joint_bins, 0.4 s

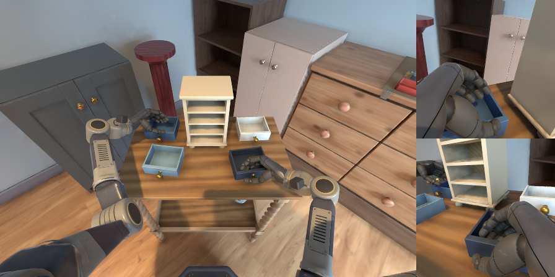R joints -8 1 32 99 66 -78 -25, 450 -132 788, 5 77 -64, 94 18 28, 27, tips 15 25 124, 21 67 125, 4 67 125, -12 67 122, -28 71 109. L joints 7 40 23 58 52 -75 -28, 652 181 827, 10 -76 -64, -96 10 -27, 41, tips 15 -19 124, 21 -75 126, 4 -75 125, -12 -76 122, -28 -78 109. Torso joints 489. Base. Head 0 48. Camera 112 0 1349, 67 0 -74, 0 -100 0

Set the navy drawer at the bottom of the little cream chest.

128 127 127 126 129 130 126 38 128 133 128 128 124 128 128 123 128 128 122 128 128 122 128 128 128 128 128 128 128 128 109 128 128 128 128 128 128 128 128 128 128 128 128 128 128 128 128 128 128 128 128 128
